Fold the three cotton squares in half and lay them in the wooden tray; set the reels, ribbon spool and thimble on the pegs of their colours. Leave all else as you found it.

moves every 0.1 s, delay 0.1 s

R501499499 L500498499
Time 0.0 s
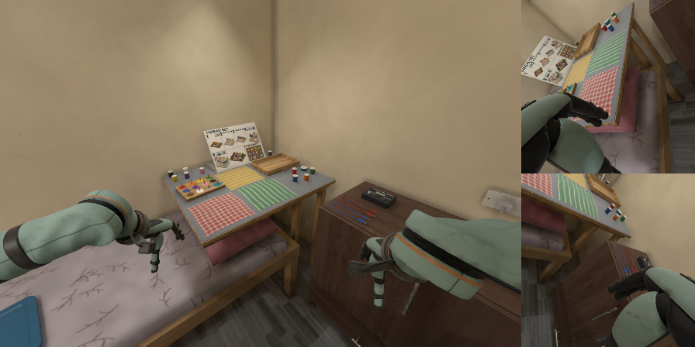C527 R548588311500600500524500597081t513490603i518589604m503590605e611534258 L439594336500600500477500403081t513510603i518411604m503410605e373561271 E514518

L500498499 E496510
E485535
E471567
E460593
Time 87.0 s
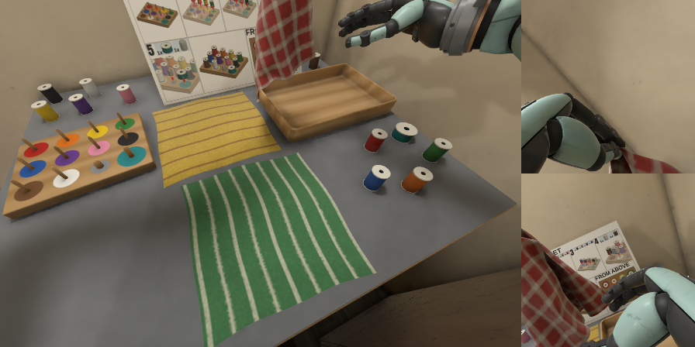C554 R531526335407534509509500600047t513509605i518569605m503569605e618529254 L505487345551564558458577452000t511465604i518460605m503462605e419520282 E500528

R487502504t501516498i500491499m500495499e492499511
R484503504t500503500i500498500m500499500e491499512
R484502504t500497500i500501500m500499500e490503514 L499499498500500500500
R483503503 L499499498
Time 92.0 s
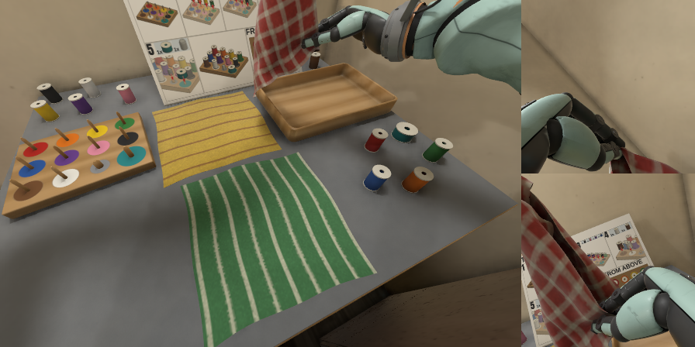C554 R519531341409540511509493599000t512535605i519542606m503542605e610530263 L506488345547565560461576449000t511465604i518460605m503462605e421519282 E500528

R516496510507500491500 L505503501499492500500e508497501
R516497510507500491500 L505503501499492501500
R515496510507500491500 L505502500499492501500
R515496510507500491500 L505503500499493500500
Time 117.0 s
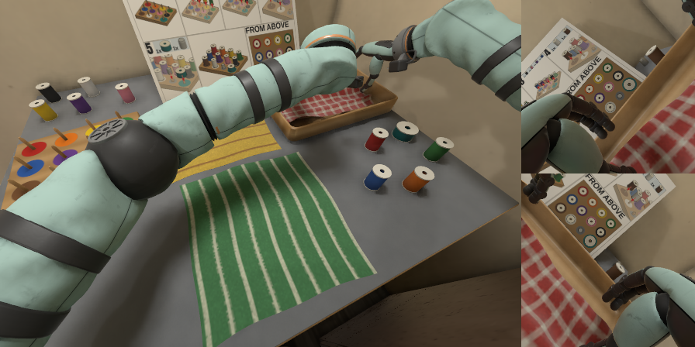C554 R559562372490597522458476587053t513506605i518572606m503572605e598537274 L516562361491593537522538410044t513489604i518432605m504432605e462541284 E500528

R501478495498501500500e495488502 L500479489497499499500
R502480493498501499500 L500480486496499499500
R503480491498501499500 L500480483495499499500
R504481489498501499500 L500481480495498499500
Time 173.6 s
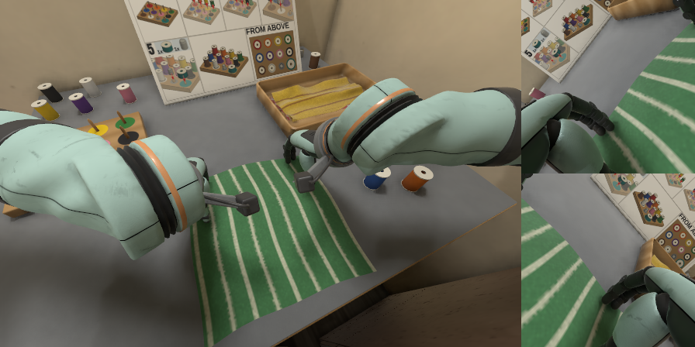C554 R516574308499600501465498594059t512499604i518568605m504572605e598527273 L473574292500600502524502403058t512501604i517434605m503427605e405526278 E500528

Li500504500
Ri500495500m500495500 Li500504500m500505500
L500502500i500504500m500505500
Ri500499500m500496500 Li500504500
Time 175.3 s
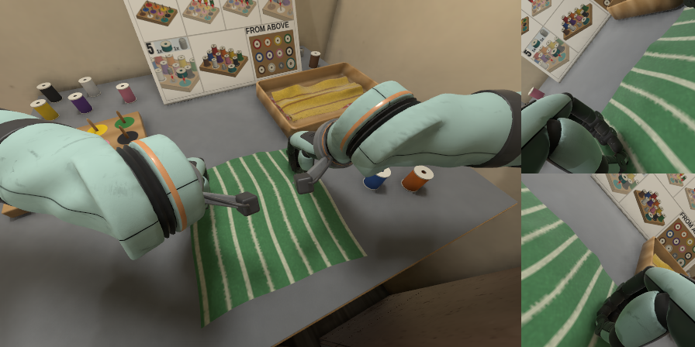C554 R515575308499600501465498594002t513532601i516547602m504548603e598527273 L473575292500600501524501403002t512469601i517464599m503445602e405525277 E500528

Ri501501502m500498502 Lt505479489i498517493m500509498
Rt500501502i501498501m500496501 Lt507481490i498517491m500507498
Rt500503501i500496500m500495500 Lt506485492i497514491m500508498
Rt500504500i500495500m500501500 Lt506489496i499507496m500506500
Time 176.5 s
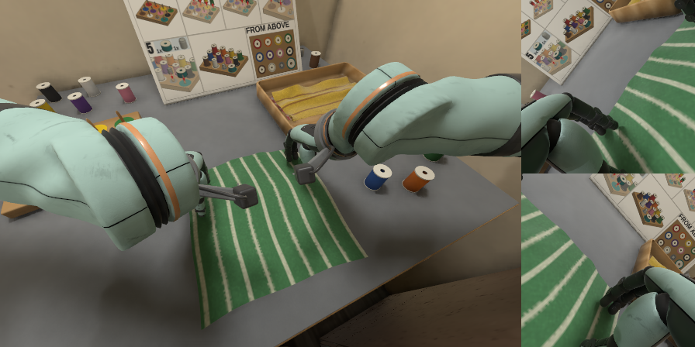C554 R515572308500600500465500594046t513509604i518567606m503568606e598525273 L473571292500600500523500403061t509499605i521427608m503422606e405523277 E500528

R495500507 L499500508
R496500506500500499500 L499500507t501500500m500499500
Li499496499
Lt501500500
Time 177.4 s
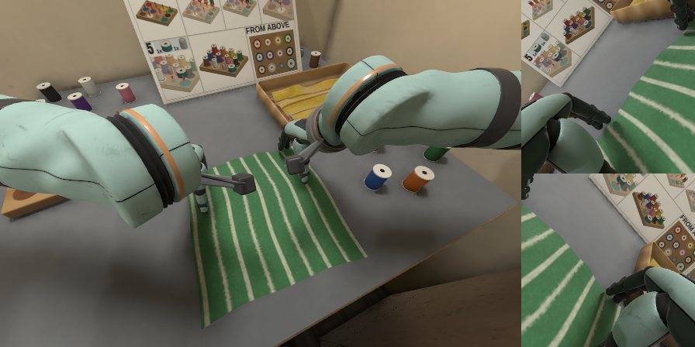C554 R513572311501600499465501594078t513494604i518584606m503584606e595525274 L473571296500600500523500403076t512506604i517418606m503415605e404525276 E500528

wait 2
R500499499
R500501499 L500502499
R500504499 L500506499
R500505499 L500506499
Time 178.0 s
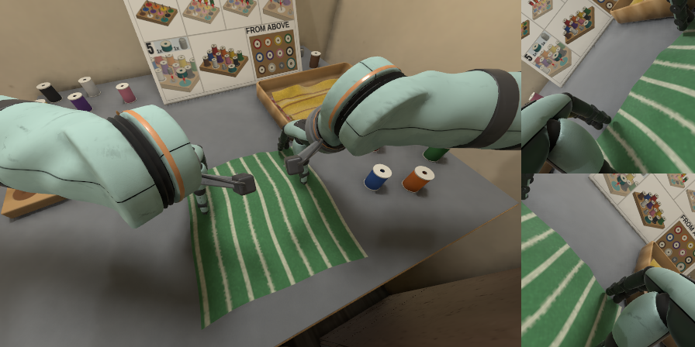C554 R513573311501600500465501594078t513494604i518584606m503584606e595526275 L473572296500600500523500403076t512506604i517418606m503415605e404526277 E500528

R500504499 L500503499
R500503499 L500502498
R500503499 L500503499
R500503499499500500500 L500503499
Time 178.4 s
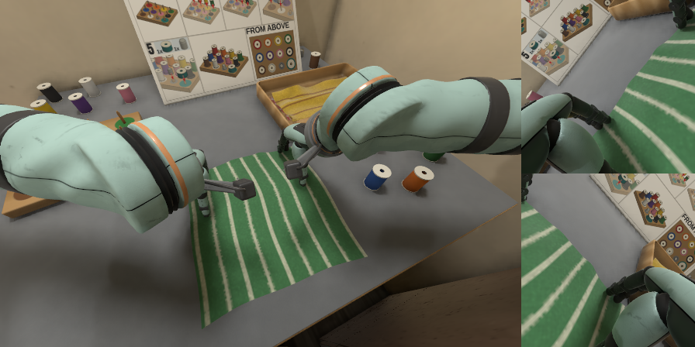C554 R513574311500600500465500594078t513494604i518585606m503585605e595527275 L473574296500600501523501403077t512506604i518418606m503415605e404528277 E500528

Ri500500499 L500503499i500497498
Ri500499499 Li500497498
Li501497497m500501500
hold
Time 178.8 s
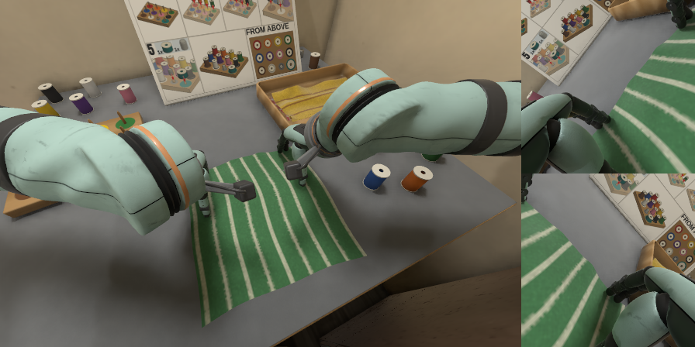C553 R513575312500600501465499594077t513494604i518584605m503585605e595527276 L473575297500600501523501403077t512506604i517417606m503415605e404528278 E500528

Ri500501500 Lm501502500
Rm500499501 Li500498500
Li500500501m501502501
Lt501500500
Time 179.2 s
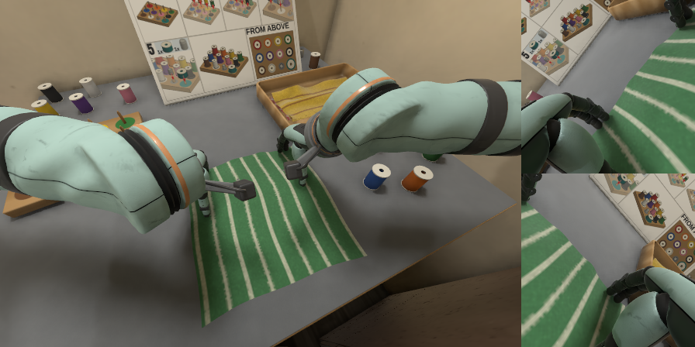C554 R513574312500600501465499594078t513494604i518585605m503585605e595527276 L473575297500600501523501403079t512506604i518414604m503415604e404528278 E500528

Rm501499501 Lt501500501i500502501
Rt500503501i500496501m501497501 Lt501497501i500505501m500505501
Rt500506500i500493500m500494500 Lt500494501i500507501m500507501
Ri500494500 L500502499t500495500m500506500
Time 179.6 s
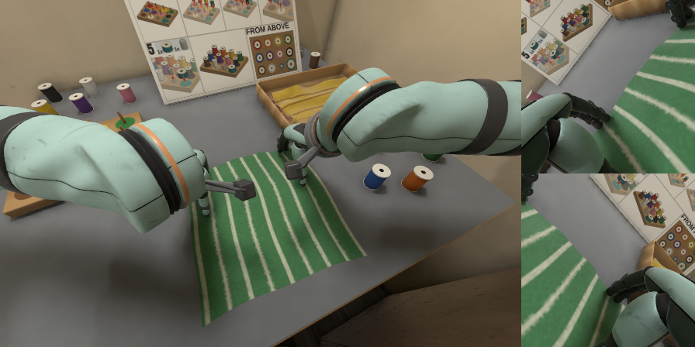C554 R513574312500600501465499594077t513494605i518583605m503584605e595527276 L473575297500600501523501403077t513506604i518418605m503415605e404528278 E500528

Ri500496500 Li500504500
Rt500505500i500496500m500493501 Lt500494500i500504500m500501501
Rt500506500 Lt500493501i500505500
Rt500503500i500499500m500498501 Lt500492501
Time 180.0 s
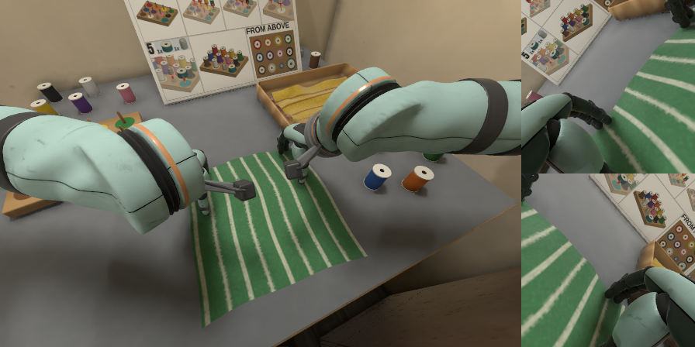C554 R513574312500600501465499594070t513498604i518578605m503583604e595527275 L473574296500600501523501403072t512504604i518421605m503415605e404528277 E500528

Rt501516501i500490501m500492501 Lt501485501i499508500m500507500
Rt502531497i500480499m500486500 Lt502469499i499517500m500513501
Rt503542492i499473497m501481499 L500502500t503455492i499527497m500519499
Ri499476496m501485499 Lt503458491i500524496m500516499
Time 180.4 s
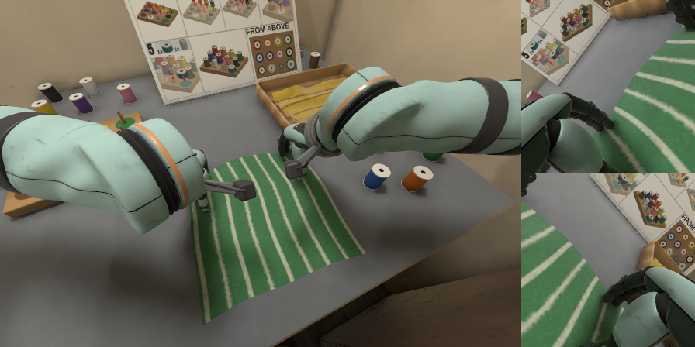C553 R513574312500600500465500594032t514522603i517563605m503571605e595527276 L473574296500600500523500403042t512487605i517439605m503426605e404528278 E500528

Rt501520493i500482495m500486498 Lt503467489i500518494m500516497
Rt499501500i500490498m500490499 Lt501490497i500509498m500515499
R501502497t499493503i500497500m500493500 Lt499504502i500502500m500510500
R501502497t499491504i500500501m500497501 Lt499507503i500500501m500507501
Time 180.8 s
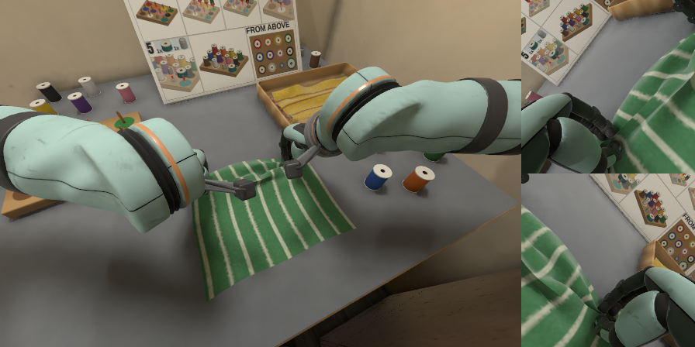C554 R513575311500600500465500594007t514536600i517551603m504561603e595527275 L473574296500600501523501403006t514463600i517451603m503437604e404527277 E500528

Ri500501501m500497501 Lt499508503i500499501
Rt499494502i500502501m500497501 Lt499507503i500497502
Rt500495501i500503501m500497501 Lt499506502m500505500
Rt500495501m500498501 Lt500505501
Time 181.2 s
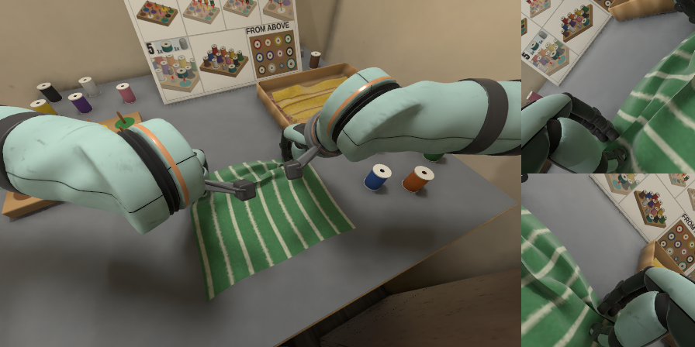C554 R513574311500600500465500594016t513528603i517552604m504562604e595527275 L473574297500600501523501403015t513471603i517449604m503437605e404527277 E500528

Li500498500m500505500
Rt500497501
Rt500497501i500502501 Lt500502501
Lt500502501i500499501
Rt500496501
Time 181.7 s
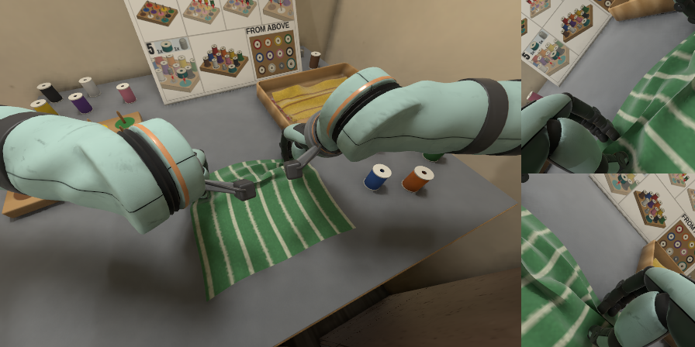C554 R513574312500600500465500594019t513526603i517553604m504562605e595527275 L473574297500600501523501403019t513473603i517447605m503437605e404527277 E500528

Lt500503501
Ri501503501 Li500499500m500504500
hold
Rt500506499i500497500m500495500 Lt500493498i500505498m500507499
Rt502519493i500488496m500490498 Lt502480492i500513495m500512497
R500502498t504531485i499480491m500486496 L501502498t504469484i499521491m501516495
Rt504527484i499480490m500485495 Lt504474485i499517492m501516495
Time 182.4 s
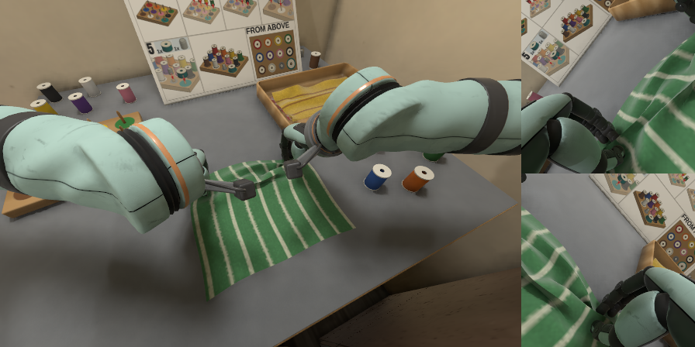C554 R513574311500600500465500594002t513537600i517548603m504555603e595527275 L473574296500600501523501403003t514464601i518454603m503443604e404527277 E500528

R501501498t504523487i500481491m500490497 Li498517492m501512497
Rm500492498 Lt503476486i497518491m500508498
Rt504523486i500479490m500492497 Li498520491m500508498
R501502499t505524486i501478490m500491497 L500501499t504475485i498520490m500509497
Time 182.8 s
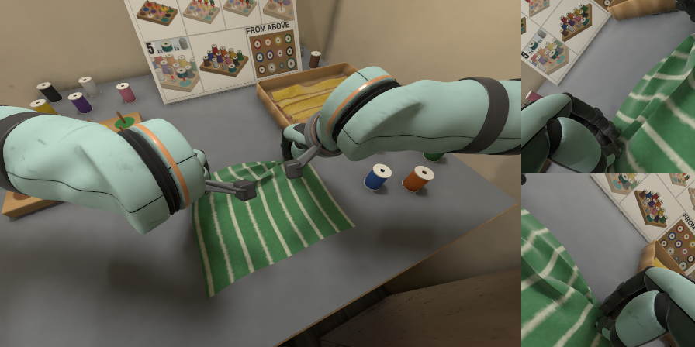C554 R513574311500600500465500594000t512538600i516549604m503551603e595527275 L473575296500600501523501403000t514463601i518453604m504450603e404528277 E500528

Rt505525485i500477489m501490496 Lt504474484i498522489m500509497
Lt505473484
Ri499476489m501490496 L499502499i499523489m500508497
Rt504526484 Lt505472483i499523488m501509496
Ri498476488m500489496 Li498524488
Rt504527483 Lt505471482
Rt504528483i498476487m500489495 L500502499i498524487m500509496
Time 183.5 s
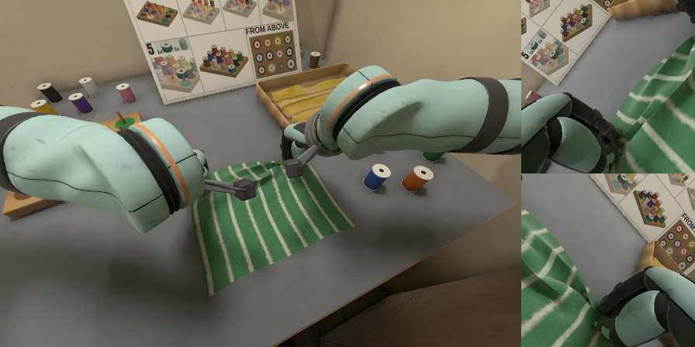C554 R513574312500600500465500594000t514537601i518548605m504550604e595527275 L473574296500600501523501403000t513463602i518453605m504452603e404528277 E500528

R500501498 L500499499i498524487
R500497498 L500496499
R500492498i498475487 L501491499500499500500t505470481i498525486m500510495
R499487498m499489495 L501486499
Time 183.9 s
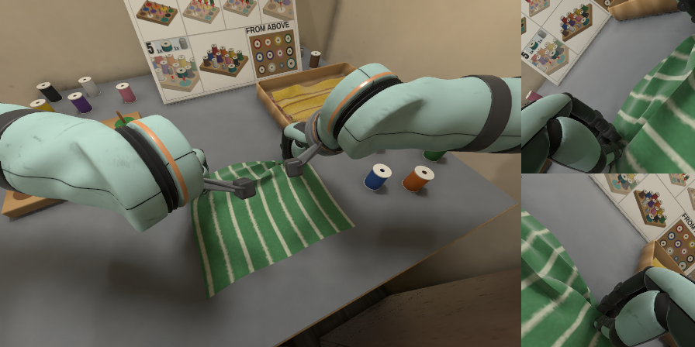C554 R513574311500600499465501594000t514537601i518548605m505550604e595526275 L473574296500600500523500403000t512464602i518454605m504452604e404527277 E500528

R500485499501500500500 L501484499i498525486m500510495
R500485500t504529482i498474486m500489495 L501485500501500500500t506469480
R501486501501500501500 L501485500m501510495
R501486501502500501500 L501486500501500501500
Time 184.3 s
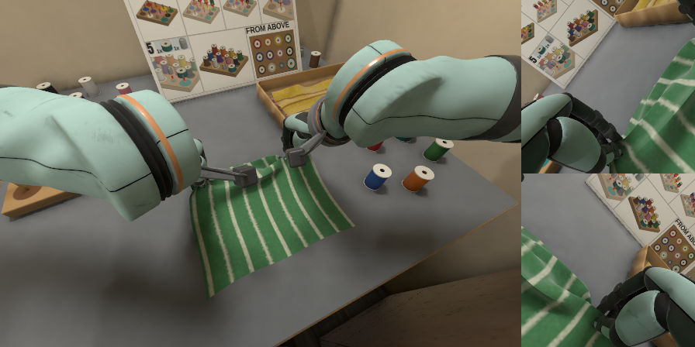C554 R513567311500600500465500594000t514537602i518548605m504549604e596523274 L473567296500600501524501403000t512463602i518453605m502453604e404521276 E500528

R501487501 L502487500
R501488501501500500500 L502489500501500500500
R501491501 L501492500
R501494500 L500494500
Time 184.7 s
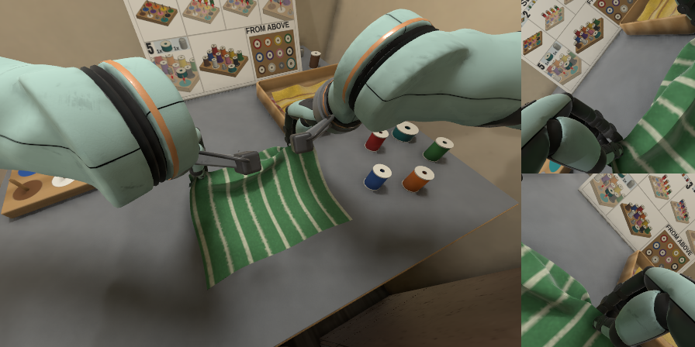C554 R514562312499600502465497594000t514537602i518549605m505549604e596521273 L474562297499600503524503403000t513463602i518453605m503453604e405518275 E500528

hold
L500498499
hold
hold
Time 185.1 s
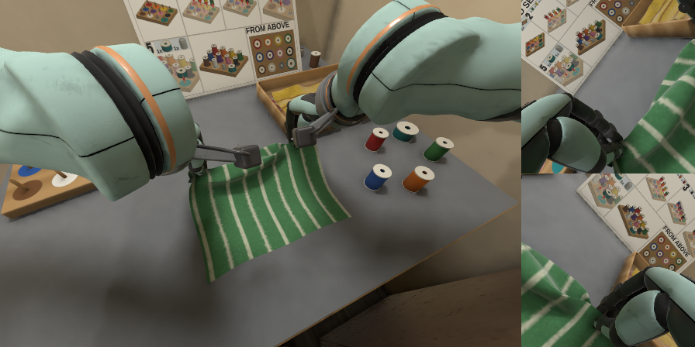C554 R514562312499600502465497594000t514537602i518549605m505549604e596521273 L474561297499600503524503403000t513463602i518453605m503453604e405517275 E500528

hold
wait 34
R499491503502500501500 L500491502502500501500
R499483507504500501500 L499483506504500501500
R499477511505500502500 L499476509505500501500e500497499
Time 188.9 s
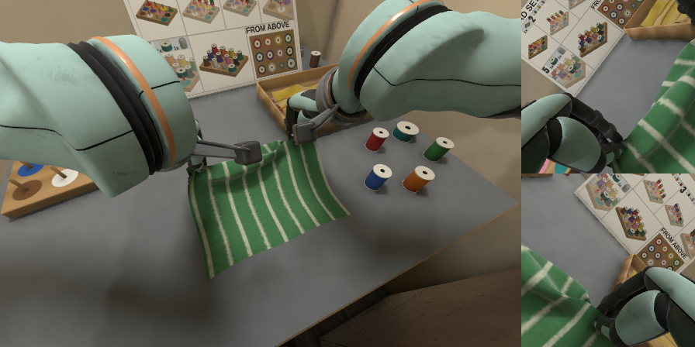C554 R514558314498600505465495593000t514537602i518549605m505549604e596520272 L474558299499600505524505403000t513463602i518453605m503453604e405515274 E500528

R499473514506500502500 L500471512506500501500e502497500
R501471515507500502500 L501470514507500502500
R502472516507500503500 L502471515508500502500
R502473517507500503500 L503472515508501502500
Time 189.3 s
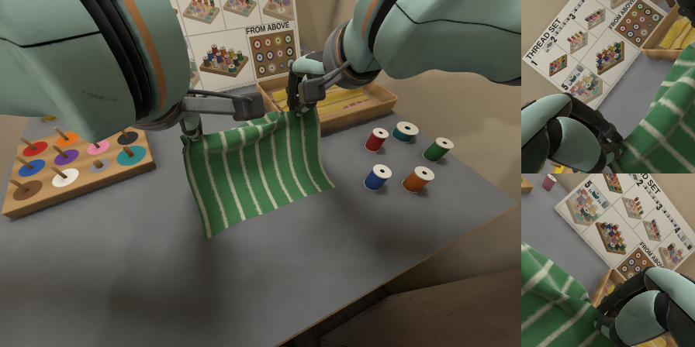C554 R514547322495599514465485592000t514537602i518549606m505549604e596518272 L474546306496599515524516404000t513463602i518453605m503453604e407512273 E500528

R503475517507500503500 L503474516507501502500
R503476518507500503500 L503475517508500502500
R504477518508501503500 L504476517508500501500
R506478519509501503500 L506476518509501501500e510507508
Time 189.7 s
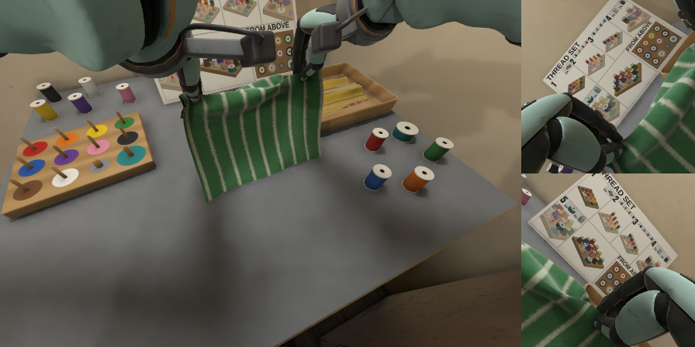C554 R515536330490596525466474590000t514537602i518549606m505549604e595517272 L475535314494596526522526406000t513463602i518453605m503453604e410510274 E500528

R507478520510500503500 L507476519510501502500e512509510
R509478522510500503500 L509477521511501502500
R511478522510500504500 L511477522511501502500
R512480522510500504500 L512479522510501502500
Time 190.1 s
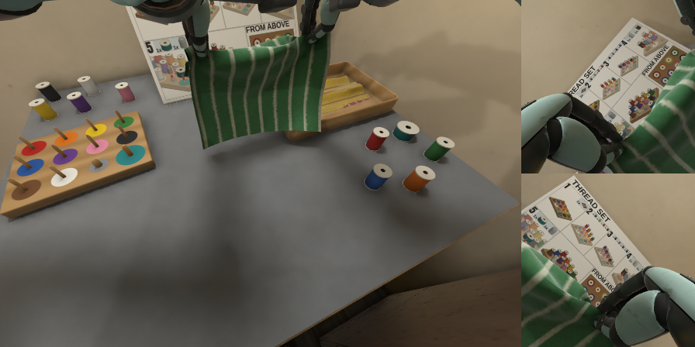C554 R519527341486591538468460586000t514537602i518549606m505549604e597518271 L479525324491592539520540411000t513464602i518454605m503453604e415511277 E500528

R513482523510500503500 L513481522510501502500
R513485523510500503500 L514483522511501502500
R514488522510500504500i498473485 L514486522511501502500
R515491522509500503500 L515491521510502502500
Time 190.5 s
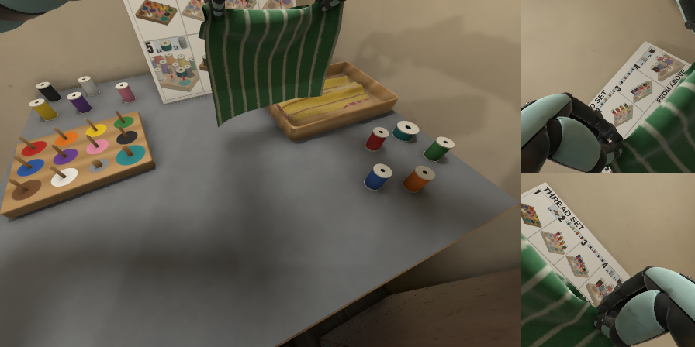C554 R525520352481584550470446579000t514537602i518549606m505549605e598521271 L485517335489585552518553417000t513463602i518454605m503453603e423515281 E500528

R516493521507500503500 L517493520509502502500
R516494521506501503500e501507501 L518494520507501501500
R518495521506501502500e500505501 L518495520506501500500
R519495521506500502500t504529482 L519495520507501501500
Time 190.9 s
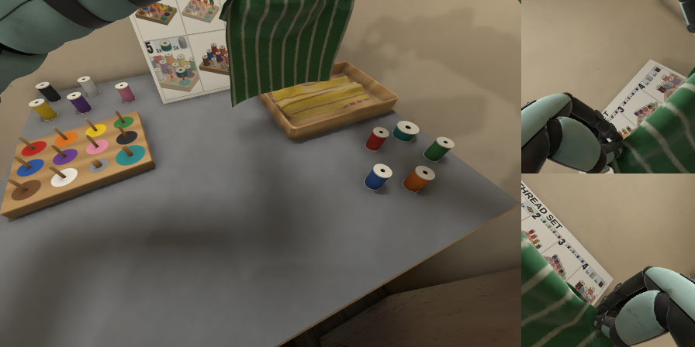C554 R533519362478578558473438574000t514537602i518549606m505549605e599524271 L493515345488579560515561423000t513463602i518453605m503453603e432517283 E500528

R519496521505500502500 L520496520507501501500
R521497522505501502500m499488494 L522497521506502501500
R522496522506501502500 L523496521506502501500
R523497521506501501500m500488494 L524496520506502500500
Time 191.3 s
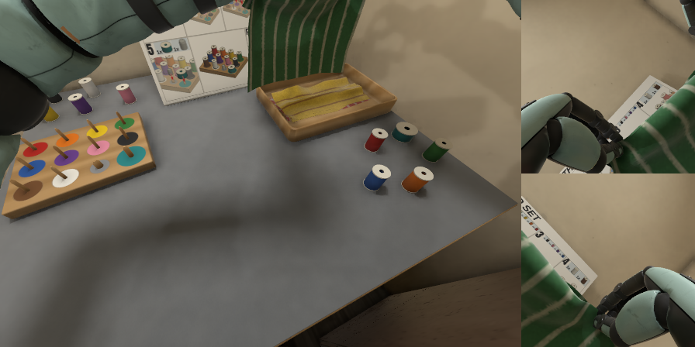C554 R542518373476573564475432569000t514538602i518549606m502549605e599527272 L502514355487573567513568428000t513463602i518453605m503453603e443517284 E500528

R523497520505501501500i498472485 L524497520506502500500
R521497517505501502500 L521497517506501501500
R518498514504501502500 L518498514505501501500
R514498511503501501500t505530481 L515499510504501500500
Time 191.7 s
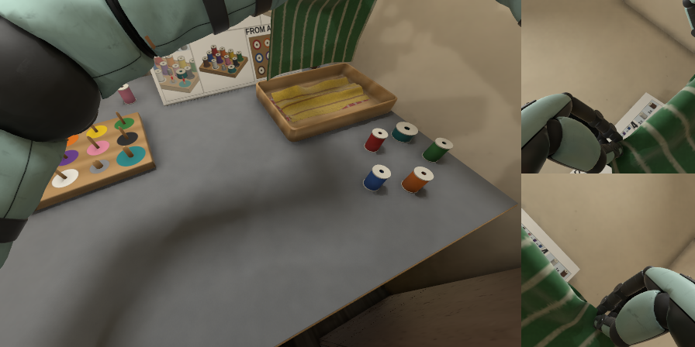C554 R552517381475568569478427565000t513538602i518549606m502549605e598529273 L512513364487569572511573432000t513463602i518453605m503453603e455517282 E500528

R509498507503500500500 L510499507
R504498503 L504499503502501499500
Rm502488494
hold
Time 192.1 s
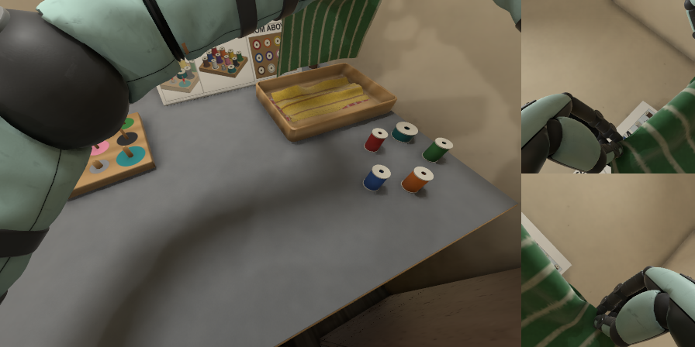C554 R555517384475567570478425563000t514538602i518549606m503549605e597529274 L515513366488567573511574434000t513463602i518453605m503453603e459518281 E500528

L499498498
hold
hold
hold
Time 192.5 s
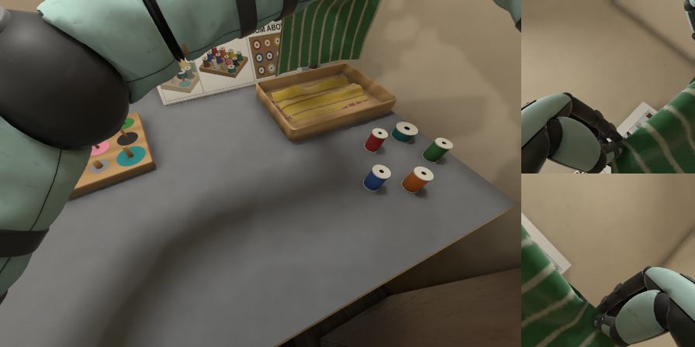C554 R555517384475567570478425563000t514538602i518549606m504549605e597530274 L515513366488567574511575434000t513463602i518453605m503453603e459518281 E500528

R498498497 L497499497
R497498496
hold
L498498498
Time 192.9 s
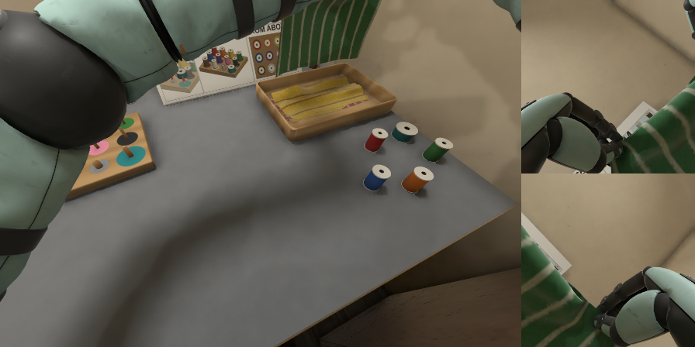C554 R554517384475567570478425563000t514538602i518549606m504549605e597529274 L515513366488567574511575434000t513463602i518453605m503453603e459518281 E500528

hold
hold
hold
R497502500 L497503501
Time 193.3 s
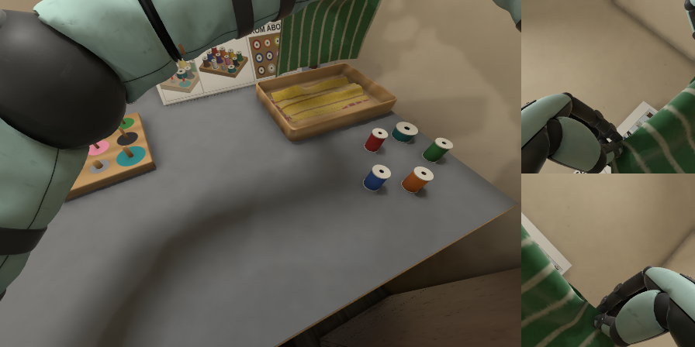C554 R554517384475567570478425563000t514538602i518549606m504549605e597529274 L515513366488567574511575434000t513463602i518453605m503453603e458518282 E500528

R497507502 L496508504
R496512503 L496513505
R496514503 L496515505
R497515501 L496516503
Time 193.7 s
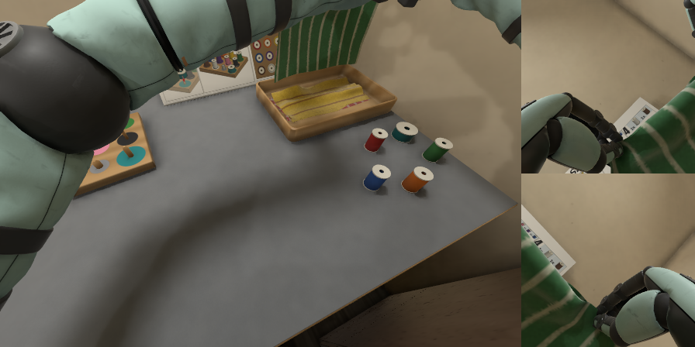C554 R553523386475567570478425563000t514538602i518549606m504549605e596532275 L514519369488567574511575434000t513463602i518453605m503453603e458521283 E500528

R498515500 L497516501e498507502
R498515499e499507502 L498516500
R498515498499500500500 L498516499499500501500
R499513495 L499515496498500500500
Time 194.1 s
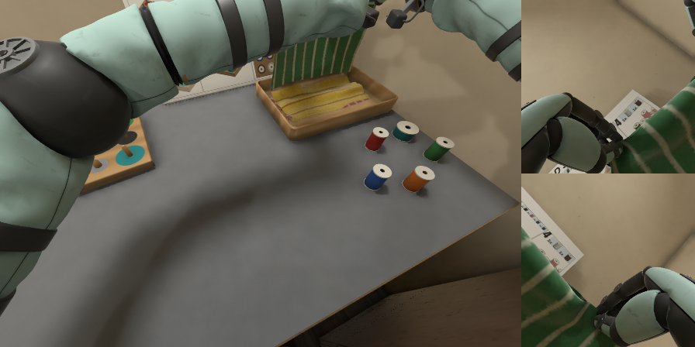C554 R553529386475567570478425563000t514538602i518549606m504549605e597534274 L513525369488567574511575434000t513463602i518453605m503453603e456523283 E500528

R500514493498500499500 L500514494
R502514491497500499500 L502514491498500500500
R502514489497500499500 L503514489497500500500
R502513488498500499500 L503513488497499499500
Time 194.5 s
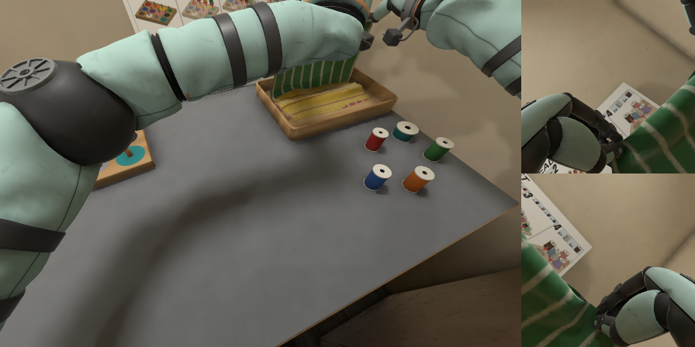C554 R555537383476570568477428566000t514538602i518549606m504549605e601538272 L515534366488569571511572432000t513463602i518453605m503453603e455527284 E500528

R502511488498500499500 L503513488497499499500
R503511488497500499500 L504512487497499500500
R503511488497500499500 L504512487497499500500
R503511487497500499500 L504512487497499499500
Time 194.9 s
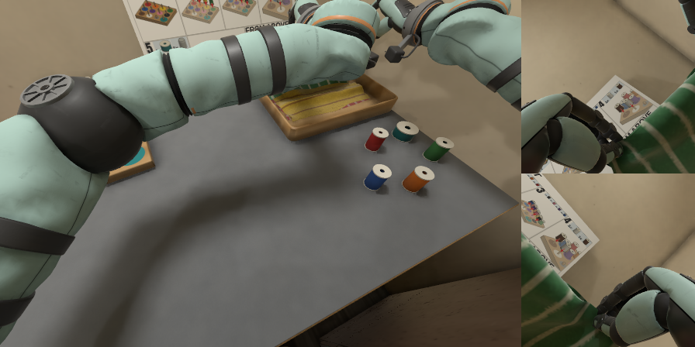C554 R556542378477572565476431568000t514538602i518549606m504549605e605540269 L517540361487572568512569429000t513463602i518453605m503453603e456531285 E500528

R503511487497500499500 L503511487497499499500e504506500
R503511488497499499500 L503512487498499500500e504505500
R503510488 L504512488498499500500
R503509489498500499500 L504510489498499499500
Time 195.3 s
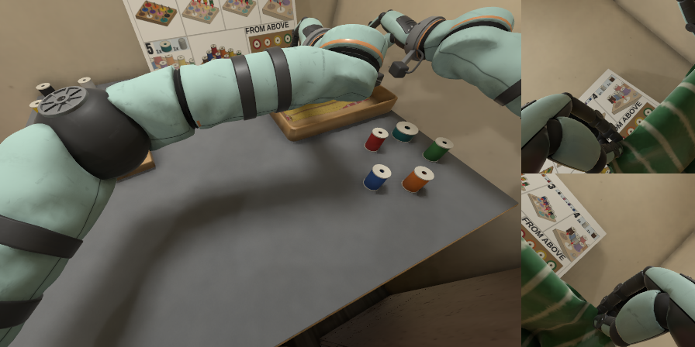C554 R558548374477575562475434571000t514538602i518549606m504549605e609541265 L519546356487575565514566426000t513463602i518453605m503453603e456534285 E500528

R503507490 L503507490498499499500
R501505492498500499500 L501505491
R500503494 L500503493499500500500
L500501497499500500500
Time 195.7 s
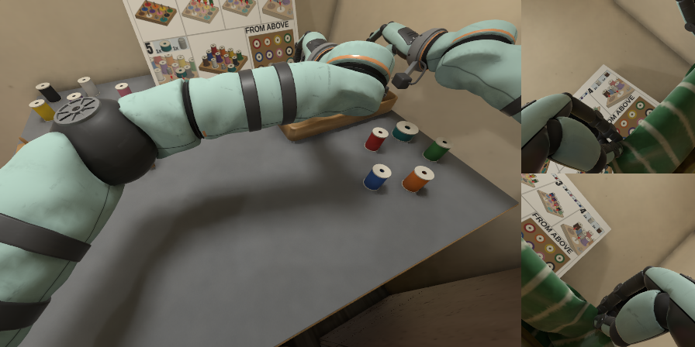C554 R560551371479577560474436572000t514538602i518549606m504549605e611542263 L520549353487576563515565425000t513463602i518453605m503453603e457536285 E500528

R499499498
hold
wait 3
R499498499
hold
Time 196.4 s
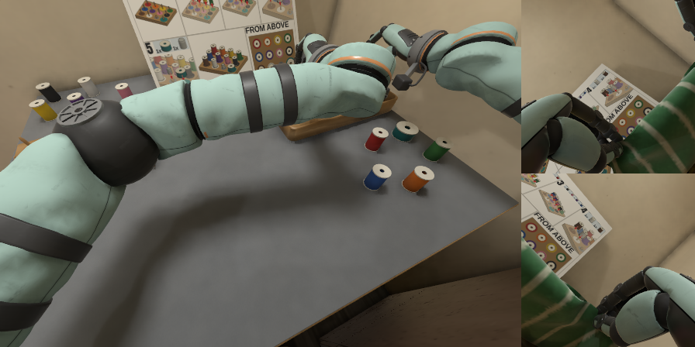C554 R560551371479577560474436572000t514538602i518549606m504549605e611542263 L520549353487577563515564425000t513463602i518453605m503453604e457536285 E500528

hold
R499498499498500499500 L499498498498500499500
R499498499495500498500 L499498498495500499500
R499498498492500497500 L499498498492501498500
R499497498490500497500 L499498498489501498500
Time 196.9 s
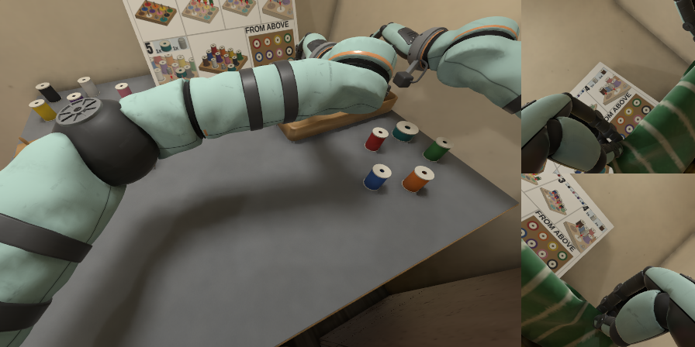C554 R560552371480580556473440576000t514538602i518549606m504549605e610539264 L520550353488580559515560421000t513463602i518453605m503453604e458535285 E500528

R499497498489500496500 L498498499489501498500
R499498498489500496500 L499499498489501497500
R499498499490500496500 L499499498489500497500
R499498499490500496500 L499498499489500498500i497526485
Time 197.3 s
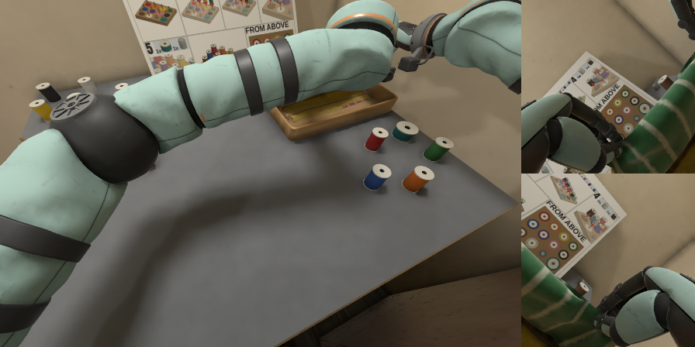C554 R560552370484589542470455584000t514538602i518549606m504549605e607534267 L520550352492589544516545412000t513463602i518453605m503453604e459534284 E500528

R500498499489500496500 L499498499489501498500
R499498499490500496500 L499498498489501498500
R499498499491500496500i498471484 L499498498491501498500
R499498499492500497500 L499498498492501498500
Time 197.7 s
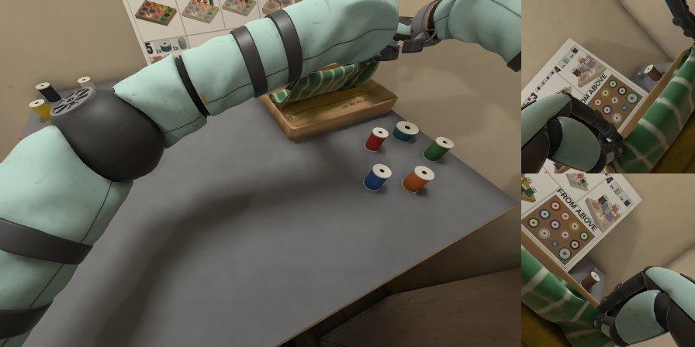C554 R560552370490595528468470590000t514538602i518549606m504548605e601532271 L521550352495596529517529406000t513463602i518453605m503453604e461532284 E500528

R499498498494501498500 L499498498494500499500
R499498498496500498500 L499498498496500499500
hold
hold
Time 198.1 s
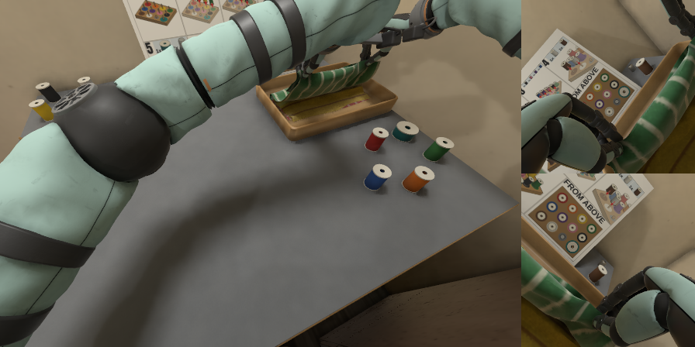C554 R561552369492598520467479592000t514537602i518549606m504548605e599531272 L521550352496598521516521404000t513463602i518453605m503453604e463531283 E500528

hold
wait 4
R500498496 L500499496
R501498493 L501499493
R502498491500501499500 L502499490
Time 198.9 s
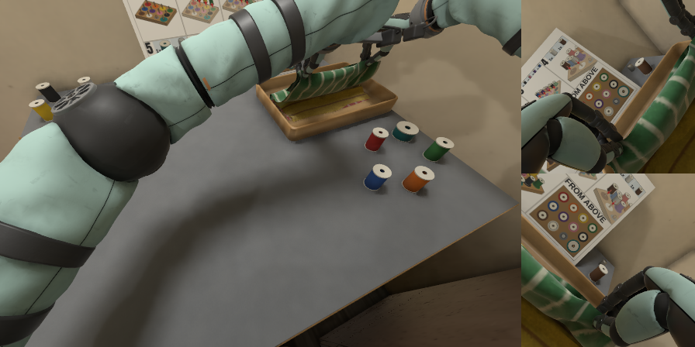C554 R561552369493598520467479592000t514537602i518549606m504548605e600530272 L521550351497598521517521404000t513463602i518453605m503453604e463531283 E500528

R503498489 L502498489e500499500
R503498488 L502498489
R503499489 L503499488
R503499490e504497497 L503500489499500500500
